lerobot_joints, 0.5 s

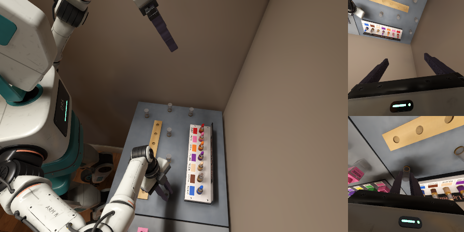R joints 110 49 -126 120 -111 79 -57, 453 -306 47, 27 -32 -91, 77 64 0, 24. L joints 139 -3 -85 35 98 -108 40, 533 39 549, 50 0 -87, 0 100 0, 128. Torso joints 317. Base. Camera 383 -514 858, 21 58 -79, 96 -28 5
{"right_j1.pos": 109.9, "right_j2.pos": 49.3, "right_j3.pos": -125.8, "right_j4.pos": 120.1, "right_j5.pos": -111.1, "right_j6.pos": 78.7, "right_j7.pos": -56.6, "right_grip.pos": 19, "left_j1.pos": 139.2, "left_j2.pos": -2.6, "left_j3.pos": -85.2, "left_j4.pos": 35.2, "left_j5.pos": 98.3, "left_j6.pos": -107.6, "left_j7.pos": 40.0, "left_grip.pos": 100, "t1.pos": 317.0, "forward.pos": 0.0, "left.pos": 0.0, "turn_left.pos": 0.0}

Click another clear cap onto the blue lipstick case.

{"right_j1.pos": 117.2, "right_j2.pos": 49.7, "right_j3.pos": -122.2, "right_j4.pos": 107.7, "right_j5.pos": -102.1, "right_j6.pos": 76.0, "right_j7.pos": -84.0, "right_grip.pos": 0, "left_j1.pos": 139.2, "left_j2.pos": -2.6, "left_j3.pos": -85.2, "left_j4.pos": 35.1, "left_j5.pos": 98.3, "left_j6.pos": -107.6, "left_j7.pos": 40.0, "left_grip.pos": 100, "t1.pos": 316.8, "forward.pos": 0.0, "left.pos": 0.0, "turn_left.pos": 0.0}
